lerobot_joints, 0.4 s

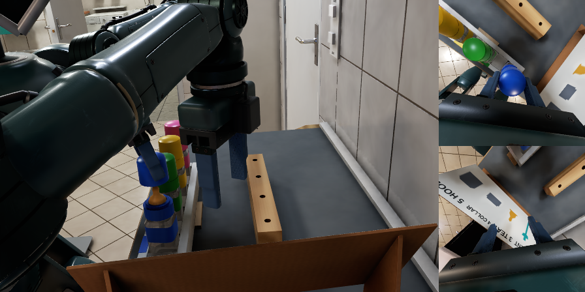R joints 113 50 -88 111 -68 103 92, 390 -199 266, 0 0 -100, 47 88 0, 66. L joints 114 3 -84 120 104 -96 142, 262 -28 217, 24 11 -96, 42 -91 1, 49. Torso joints 298. Base. Camera 397 -648 509, -2 92 -39, 100 -1 -8
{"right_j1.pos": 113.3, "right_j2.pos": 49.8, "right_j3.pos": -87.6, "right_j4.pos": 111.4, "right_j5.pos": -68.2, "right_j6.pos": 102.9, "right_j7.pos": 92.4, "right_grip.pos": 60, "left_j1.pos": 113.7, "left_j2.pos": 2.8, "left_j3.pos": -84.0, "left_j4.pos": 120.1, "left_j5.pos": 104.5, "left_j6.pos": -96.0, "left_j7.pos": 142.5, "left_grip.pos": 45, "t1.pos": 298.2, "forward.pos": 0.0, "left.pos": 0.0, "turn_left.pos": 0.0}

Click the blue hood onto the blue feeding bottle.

{"right_j1.pos": 113.3, "right_j2.pos": 49.8, "right_j3.pos": -87.6, "right_j4.pos": 111.3, "right_j5.pos": -68.2, "right_j6.pos": 102.9, "right_j7.pos": 92.4, "right_grip.pos": 61, "left_j1.pos": 112.3, "left_j2.pos": 2.6, "left_j3.pos": -85.9, "left_j4.pos": 121.0, "left_j5.pos": 102.5, "left_j6.pos": -94.7, "left_j7.pos": 143.3, "left_grip.pos": 38, "t1.pos": 298.2, "forward.pos": 0.0, "left.pos": 0.0, "turn_left.pos": 0.0}
